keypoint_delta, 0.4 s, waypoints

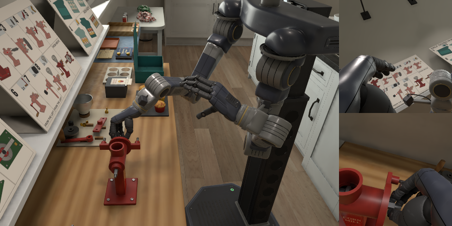R -155 616 765, -5 93 -37, -99 0 13, 3, tips 14 39 124, 21 57 127, 4 55 125, -12 50 122, -28 52 109. L 80 400 706, -80 40 45, 37 92 -14, 96, tips 15 12 123, 21 -106 124, 4 -106 125, -13 -107 122, -28 -104 102. Base. Camera 781, 1 54 84, 100 -2 0

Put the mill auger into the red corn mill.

R500499500508500499492500501t500496500i499504500m500504500r500505500l500504500 L500500500500500499500500500 B500500500
